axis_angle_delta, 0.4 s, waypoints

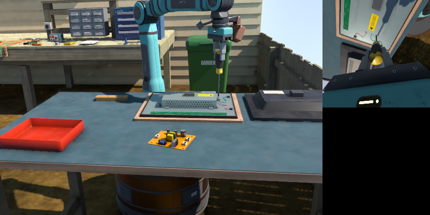R 411 319 1059, -1 1 -100, -84 -54 0, 31. Base. Camera 1706 240 1296, -93 -12 -33, -12 99 -4

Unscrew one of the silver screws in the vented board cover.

position: -0.2 -0.1 0.0; rotation: 0.00 0.00 -1.00 59.4; gripper: 0.0
base: 0.0 0.0 0.0
